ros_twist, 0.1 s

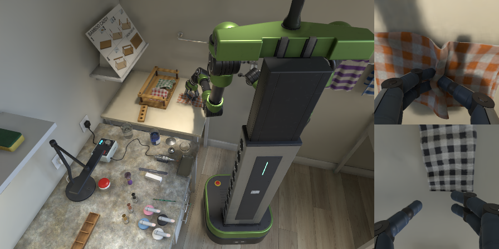R 502 -53 290, 96 -26 -11, 11 -3 99, 45, tips 0 -32 145, 12 31 147, -12 30 147. L 535 336 16, -1 -2 -100, 27 96 -3, 4, tips 0 10 142, 12 -10 144, -12 -13 145. Base. Camera -855 403 1219, 68 -2 -73, -2 -100 0

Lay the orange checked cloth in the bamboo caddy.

right_twist: {linear: {x: 0.000, y: 0.000, z: 0.000}, angular: {x: 0.00, y: 0.00, z: 0.00}}
right_gripper: {position: 0.046}
right_thumb: {thumb_x: 0.000, thumb_y: 0.000, thumb_z: 0.000}
right_index: {index_x: 0.000, index_y: 0.000, index_z: 0.000}
right_middle: {middle_x: 0.000, middle_y: 0.000, middle_z: 0.000}
left_twist: {linear: {x: 0.000, y: 0.002, z: 0.102}, angular: {x: 0.09, y: 0.00, z: 0.00}}
left_gripper: {position: 0.000}
left_thumb: {thumb_x: 0.000, thumb_y: 0.000, thumb_z: 0.000}
left_index: {index_x: 0.000, index_y: 0.000, index_z: 0.000}
left_middle: {middle_x: 0.000, middle_y: 0.000, middle_z: 0.000}
cmd_vel: {linear: {x: 0.000, y: 0.000}, angular: {z: 0.00}}
